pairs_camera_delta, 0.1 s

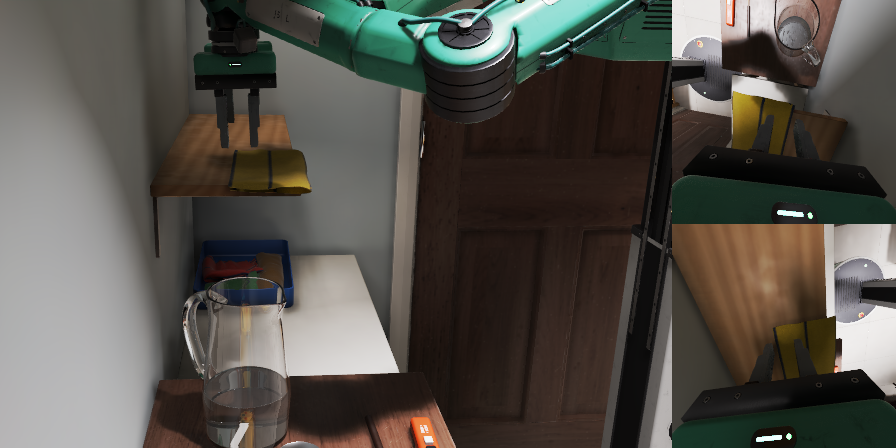R -160 -188 1266, 3 95 30, 99 -5 9, 30. L -139 -123 1057, 1 95 30, -99 5 -10, 30. Base. Camera 618, 2 -96 -30

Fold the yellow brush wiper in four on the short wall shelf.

R: position x=-1 y=-3 z=+0 rotation rx=-0.1 ry=-0.2 rz=+0.6 | L: position x=+0 y=-3 z=-1 rotation rx=-0.1 ry=-0.1 rz=+0.7 | base forward=+0 left=+0 turn_left=+0.0
